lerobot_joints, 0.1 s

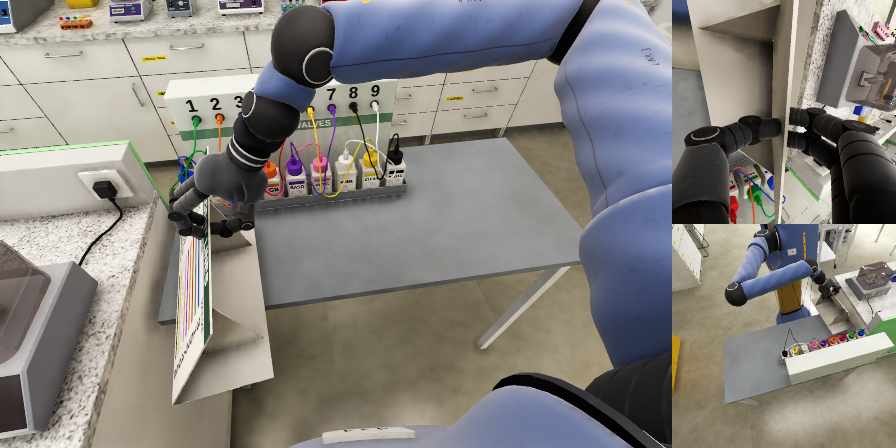R joints 94 34 -88 132 -55 -1 99, 541 119 1057, 1 60 -80, -1 80 60, 0, tips 0 -13 159, 15 7 161, -15 7 160. Torso joints 695. Base. Camera 131 -24 1507, 62 -16 -77, -25 -97 0
{"j1.pos": 94.0, "j2.pos": 33.9, "j3.pos": -87.9, "j4.pos": 131.9, "j5.pos": -55.0, "j6.pos": -1.4, "j7.pos": 99.2, "grip.pos": 0, "thumb_x.pos": 0.0, "thumb_y.pos": -13.0, "thumb_z.pos": 158.6, "index_x.pos": 15.2, "index_y.pos": 7.2, "index_z.pos": 160.8, "middle_x.pos": -15.2, "middle_y.pos": 7.5, "middle_z.pos": 160.4, "t1.pos": 695.4, "forward.pos": 0.0, "left.pos": 0.0, "turn_left.pos": 0.0}

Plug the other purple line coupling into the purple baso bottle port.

{"j1.pos": 93.6, "j2.pos": 36.5, "j3.pos": -87.6, "j4.pos": 131.6, "j5.pos": -54.7, "j6.pos": 3.8, "j7.pos": 91.9, "grip.pos": 0, "thumb_x.pos": 0.0, "thumb_y.pos": -1.9, "thumb_z.pos": 152.0, "index_x.pos": 15.2, "index_y.pos": -2.9, "index_z.pos": 154.9, "middle_x.pos": -15.2, "middle_y.pos": -1.5, "middle_z.pos": 154.4, "t1.pos": 695.6, "forward.pos": 0.0, "left.pos": 0.0, "turn_left.pos": 0.0}
